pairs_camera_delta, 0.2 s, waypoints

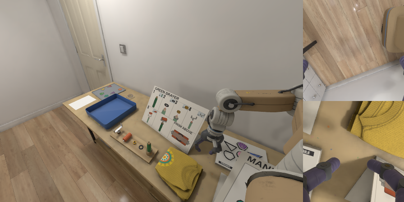R 272 253 582, 0 82 57, -96 -16 23, 38, tips 0 -27 146, 0 27 147. L -593 443 -45, 0 82 58, 87 -29 41, 126, tips 0 75 146, 0 -74 147. Base. Head -30 35. Camera 676, 0 -82 -58

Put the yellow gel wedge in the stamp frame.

R: position x=-1 y=+0 z=+1 rotation rx=-0.1 ry=+0.0 rz=+0.0 grip=-1 thumb thumb_x=+0 thumb_y=-1 thumb_z=+0 index index_x=+0 index_y=+0 index_z=+0 | L: position x=-1 y=+0 z=+1 rotation rx=-0.1 ry=+0.1 rz=+0.0 | base forward=+7 left=+2 turn_left=+0.1
